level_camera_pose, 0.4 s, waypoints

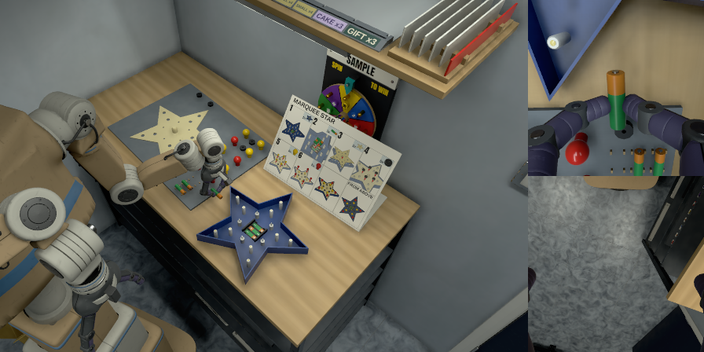R -266 741 279, 0 100 0, 41 0 91, 126, tips 0 -74 146, 0 74 147. L -148 1082 820, -1 100 1, -71 0 -70, 7, tips 0 13 144, 0 -11 144. Base. Camera 1158, 1 77 64, 100 -1 0
R433685320500600500541500591126t500500500i500500500 L463770455499600501429500430007t500500500i500500500 B500500500

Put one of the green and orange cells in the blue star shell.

L485772433500600500430500428000t500479489i500531482
